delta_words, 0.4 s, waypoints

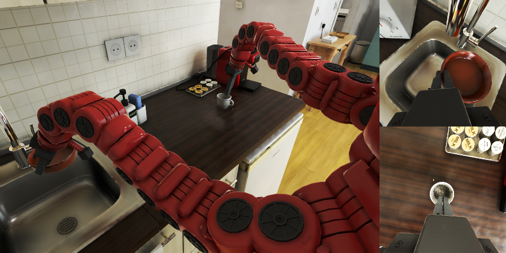R 181 477 964, -16 98 12, 62 0 79, 2. L -403 455 447, -57 81 13, 6 -12 99, 7. Camera 1459, 1 57 82, 100 -1 0

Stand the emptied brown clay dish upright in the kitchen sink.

R left 10 down 10 away 6 tipaway 1 cw 4 tipleft 1 open 16 L up 1 tipaway 0 close 7
